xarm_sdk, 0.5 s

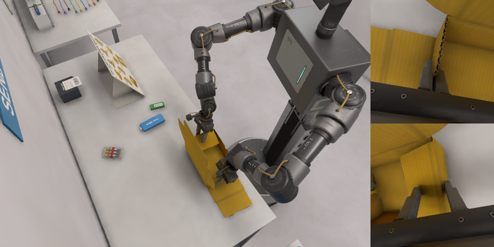R 512 21 78, 22 30 -93, 23 -94 -25, 45. L 489 251 25, 41 8 -91, 17 -99 -1, 2. Base. Camera 765 678 1289, -14 -53 -84, -97 25 0
right.set_servo_cartesian([511.8, 20.8, 78.3, -164.8, -16.0, 9.3])
right.set_gripper_position(350)
left.set_servo_cartesian([489.4, 251.5, 25.0, -179.1, -24.5, 9.5])
left.set_gripper_position(19)
base.move(0.0, 0.0, 0.0)

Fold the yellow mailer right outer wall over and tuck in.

right.set_servo_cartesian([524.7, 11.2, 40.4, -180.2, -24.9, 9.4])
right.set_gripper_position(37)
left.set_servo_cartesian([489.9, 253.9, 18.8, -179.7, -24.9, 9.2])
left.set_gripper_position(0)
